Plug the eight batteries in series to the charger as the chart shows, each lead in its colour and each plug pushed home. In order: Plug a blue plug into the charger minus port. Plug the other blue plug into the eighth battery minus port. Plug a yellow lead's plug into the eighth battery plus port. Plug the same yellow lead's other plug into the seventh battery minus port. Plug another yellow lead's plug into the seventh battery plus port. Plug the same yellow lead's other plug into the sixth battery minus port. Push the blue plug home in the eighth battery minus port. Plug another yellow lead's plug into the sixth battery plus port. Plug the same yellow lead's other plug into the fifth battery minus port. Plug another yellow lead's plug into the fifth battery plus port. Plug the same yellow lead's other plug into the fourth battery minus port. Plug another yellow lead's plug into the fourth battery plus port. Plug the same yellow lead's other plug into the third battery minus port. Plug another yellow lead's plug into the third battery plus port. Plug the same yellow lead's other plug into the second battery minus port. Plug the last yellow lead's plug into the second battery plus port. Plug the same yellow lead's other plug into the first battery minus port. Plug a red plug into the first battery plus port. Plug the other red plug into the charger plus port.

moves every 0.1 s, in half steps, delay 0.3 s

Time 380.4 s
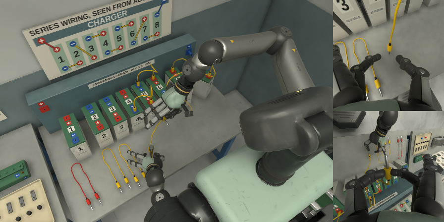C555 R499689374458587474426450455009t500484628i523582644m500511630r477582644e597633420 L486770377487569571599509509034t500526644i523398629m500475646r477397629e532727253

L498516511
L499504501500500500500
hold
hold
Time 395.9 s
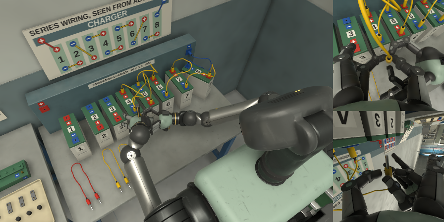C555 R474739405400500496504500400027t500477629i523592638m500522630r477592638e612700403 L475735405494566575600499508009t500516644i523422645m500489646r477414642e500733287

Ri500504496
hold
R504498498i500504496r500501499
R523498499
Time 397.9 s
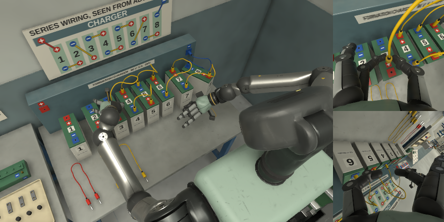C555 R524737415419557488479452415025t500478629i523601631m500520631r477601631e651667407 L440728423483564575598506517010t500516644i523422645m500489646r477412641e481725305

R570490504480520457500 L489500574502494504500
R565488489481522455500 L466510537502496504500
R561486475483524457500 L449518502
R554486465486524460500 L453522483
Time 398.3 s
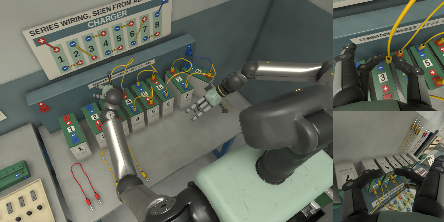C555 R541736418437577485453448428025t500478629i523601631m500520631r477601631e654659407 L438726444478563574597509522009t500515644i523422645m500488646r477411640e472715315

R549486461489522462500e477480516 L467522483t500485494m500525487
R538490467492516471500e475484518 L484514491t500491497i500501500m500517493r500501501
R525494476495510479500e478488515 Lt500492497m500516493
R512496487497506489500
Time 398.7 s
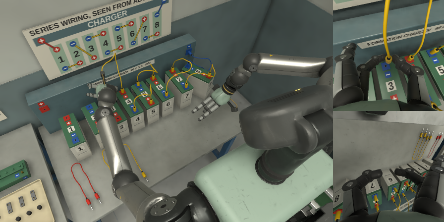C555 R554734413460590484428458445025t500478629i523601631m500520631r477601631e654654408 L429731445476563574597510524009t500515644i523422645m500488646r477411640e468712318

Lr500499499
hold
Lr500500499
Lr500503501
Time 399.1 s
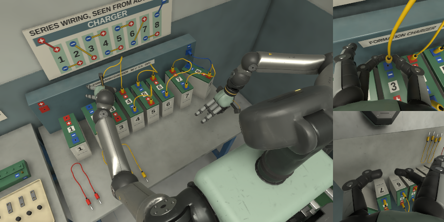C555 R559733409471594483419466452025t500478629i523601631m500520631r477601631e652651409 L427732445476563574597510523010t500516644i523423646m500488647r477413641e467712317

Lr500505503
Lr500507504
R498500496 L498498496
hold
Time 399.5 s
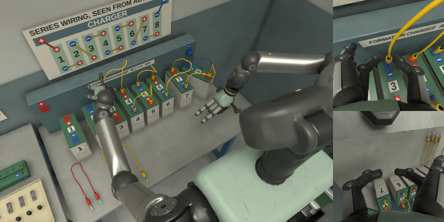C555 R559733409471594483419466452025t500478629i523601631m500520631r477601631e651651409 L427732445476563574597510523010t500516644i523423646m500488647r477414641e467712317

R498498496
hold
hold
L498512496499500499500
L498524493496500499500
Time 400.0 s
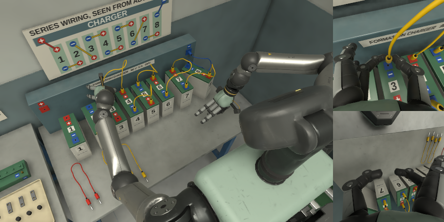C555 R559733409471594483419466452025t500478629i523601631m500520631r477601631e651651409 L427732445476563574597510523010t500516644i523423646m500488647r477420645e467712317

L500526494
L498522496497498500500
L498520496
L500518497
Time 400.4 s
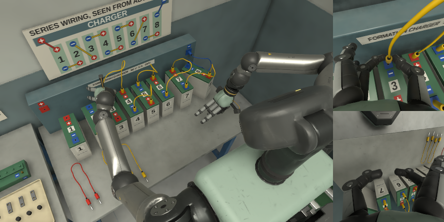C555 R559733409471594483419466452025t500478629i523601631m500520631r477601631e651651409 L427736444476564573597510523010t500516644i523423646m500488647r477420645e467712317

L498522496
L496524496
L496528496
L497534494t500489496i500499500m500519491
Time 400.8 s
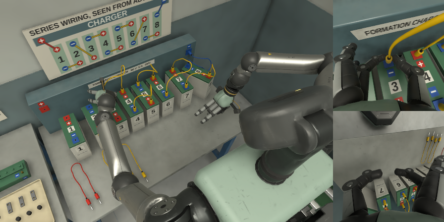C555 R559733409471594483419466452025t500478629i523601631m500520631r477601631e651651409 L427741444475565572597510524010t500516644i523423646m500488647r477420645e468712317

L498534496t500487494m500523488
L498536496t500485493m500526486e494496500
Lt500483492m500528484
L500518494t500481491m500531481
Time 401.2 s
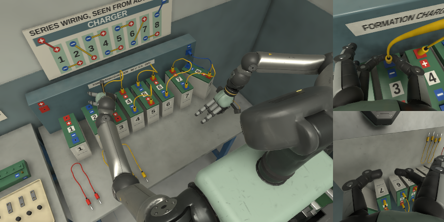C555 R559733409471594483419466452025t500478629i523601631m500520631r477601631e651651409 L426744444475564573597510524009t500515644i523422645m500488646r477420645e468713316

Lt500480491m500532481
hold
hold
hold
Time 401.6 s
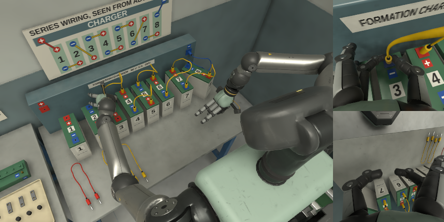C555 R559733409471594483419466452025t500478629i523601631m500520631r477601631e651651410 L426747444475564573597510524008t500515644i523422645m500489646r477420645e467712316

L500508494t500485494m500525487
L500502497t500495498m500509496
Lt500501500m500500501
L501500496m500499500
L505488480t500501500
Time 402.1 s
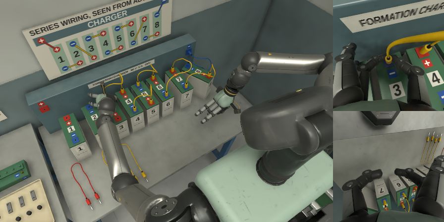C555 R559733409471594483419466452025t500478629i523601631m500520631r477601631e651651410 L426747444475564572597510524009t500515644i523422645m500489646r477420645e467712316

L510474466t500499500m500502499
L510460454t500501500m500501499
L504458449500502500500t500505500i500494497m500494500r500495497
L478462441501506499500t500510500i500486492m500489500r500487492
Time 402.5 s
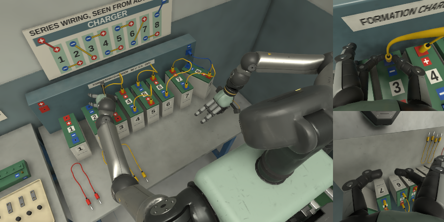C555 R559733409471594483419466452025t500478629i523601631m500520631r477601631e651651409 L427746442475565572597510524013t500517644i523422645m500486647r477420645e467713315

L455468431504510498500t500510501i500483489m500489500r500486492
L456472413504514498500t500507501i500484489r500487491e487512458
L472474395506516497500i500488491r500489491e491516448
L505480385506516497500i500492494r500495496e508524439
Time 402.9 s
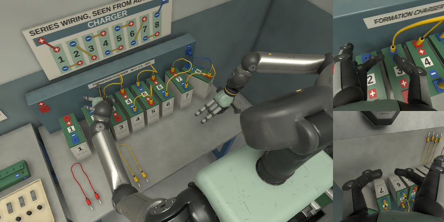C555 R559733409471594483419466452025t500478629i523601631m500520631r477601631e651651409 L425737431477564573597510522023t500522644i523414641m500481646r477413641e468718308

L537486384506514497500i500495496r500491493e520528431
L549488385506514500500e523528426
L545488392506516500500r500496496e504516416
L514478417508520497500i500499499r500498498e456488418
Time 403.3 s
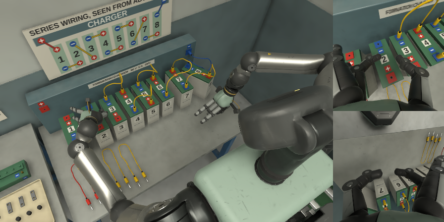C555 R559733409471594483419466452025t500478629i523601631m500520631r477601631e651651409 L422732409486561578599508512033t500526645i523400631m500475646r477403634e467722296

L474464449510524495500r500498498e417460434
L443460494508522497500r500497498e395438469
L428464531507516498500r500496496e395426498
L438474538504510498500r500498498e426442518
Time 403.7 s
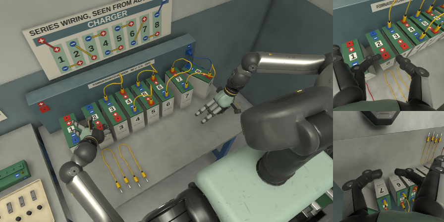C555 R559733409471594483419466452025t500478629i523601631m500520631r477601631e651651409 L428728389496557582600508500034t500527645i523398630m500475646r477400632e468725278

L456480527504506498500e460464526
L481488512
L496492502
hold
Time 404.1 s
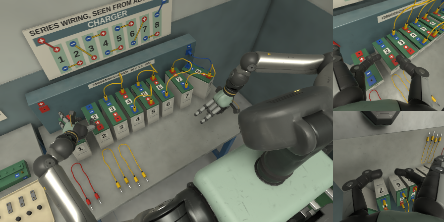C555 R559733409471594483419467452025t500478629i523601631m500520631r477601631e651651410 L414723394505554584599506490034t500526645i523398629m500475646r477397629e448712275

L501498499
hold
hold
L503500500
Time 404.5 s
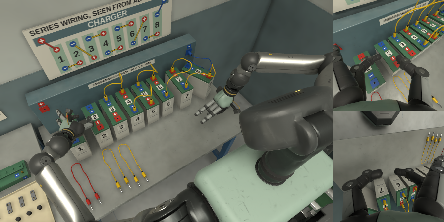C555 R559733409471594483419466452025t500478629i523601631m500520631r477601631e651651409 L413721395506553585599506489034t500526645i523398629m500475646r477397629e446710277

hold
hold
L501498499
hold
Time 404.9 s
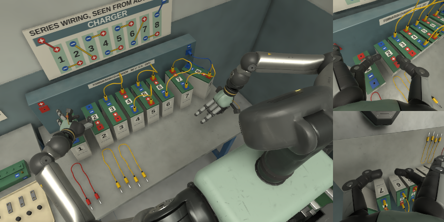C555 R559733409471594483419466452025t500478629i523601631m500520631r477601631e651651409 L413722395506553585599506489034t500526645i523398629m500475646r477397629e446710277

hold
B498504500
B494515500
B488530500
R494494489501500499500 B483541501
B481544501
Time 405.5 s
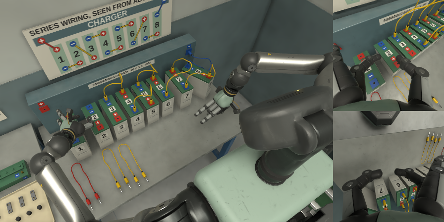C555 R559733409471594483419466452025t500478629i523601631m500520631r477601631e651651409 L413722395506553585599506489034t500526645i523398629m500475646r477397629e446710277

B483539501
B489526500
hold
hold
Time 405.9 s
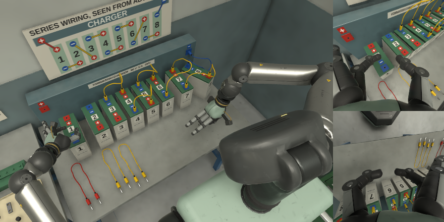C555 R545732390472595484419467451025t500478629i523601631m500520631r477601631e638651392 L399722376506552585599506490034t500526645i523398629m500475646r477397629e433710259

hold
hold
hold
hold
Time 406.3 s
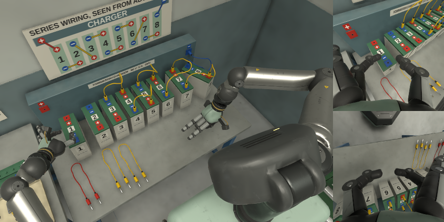C555 R545734391471594483419466452025t500478629i523601631m500520631r477601631e637651390 L399722377506553585599506489034t500526645i523398629m500475646r477397629e432710258

hold
hold
hold
hold
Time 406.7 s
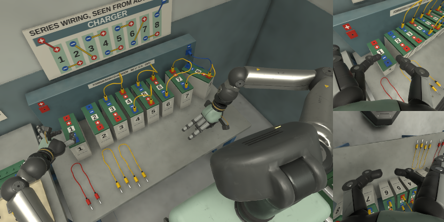C555 R544733389471594483419467451025t500478629i523601631m500520631r477601631e636651390 L398722375506553585599506490034t500526645i523398629m500475646r477397629e432710257

R490518493
R475540488501500499500
R460564485503500497500
R444582481504498496500
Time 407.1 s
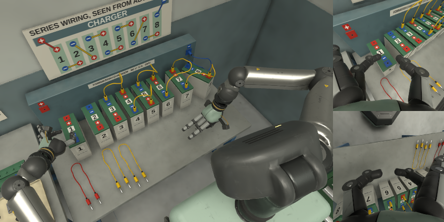C555 R544733390471594483419467451025t500478629i523601631m500520631r477601631e636651390 L399722376506553585599506489034t500526645i523398629m500475646r477397629e432710258

R429584470503498494500
R416574461504500496500
R409556451504500496500e388538521
R403542446504500496500e377532515
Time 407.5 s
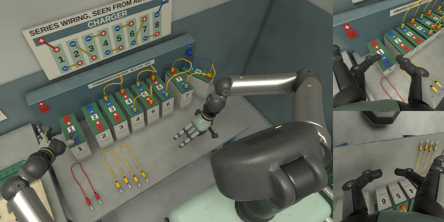C555 R534749386474595484419470450025t500478629i523600631m500520631r477601631e626657395 L398722376506553585599506490034t500526645i523398629m500475646r477397629e432710258

R400536443504498496500e373532505
R399536442504498496500e375534494
R397536443e373534481
R400538443503500497500e374532471
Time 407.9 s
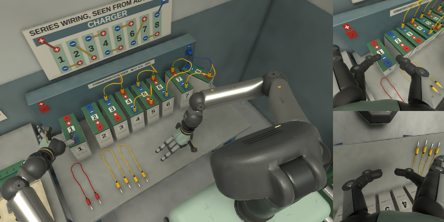C555 R511762374479597486418475449025t500478629i523600631m500520631r477601631e595668399 L398722376506553585599506490034t500526645i523398629m500475646r477397629e432711257

R402536444504500496500
R406538446504498496500
R428550458
R458562475
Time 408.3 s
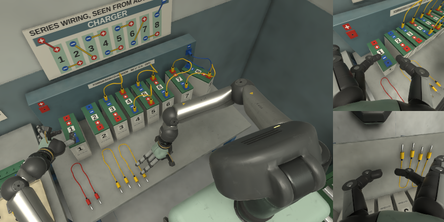C555 R492769364482598488417478448025t500478629i523600631m500520631r477601631e574673396 L398722376506553585599506490034t500526645i523398629m500475646r477397629e432710257

R483560489501500501500
R500546497
R503522500
R503506500
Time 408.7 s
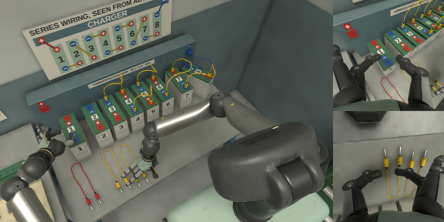C555 R477781356484598489417481447025t500478629i523600631m500520631r477601631e555681386 L398722375506553585599506490034t500526645i523398629m500475646r477397629e432711257

hold
hold
hold
hold
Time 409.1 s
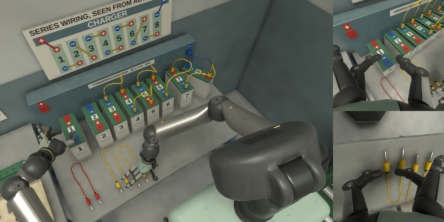C555 R477786356484598489417480447025t500478629i523600631m500520631r477601631e554684384 L398722376506553585599506489034t500526645i523398629m500475646r477397629e432711258

R506498500
R507498501
hold
hold
hold
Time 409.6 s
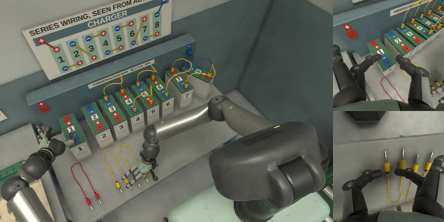C555 R478786356483598489417480447025t500478629i523600631m500520631r477601631e554684384 L398722375506553585599506489034t500526645i523398629m500475646r477397629e432711257

R500510497
R497524494
R500528494
R501524496
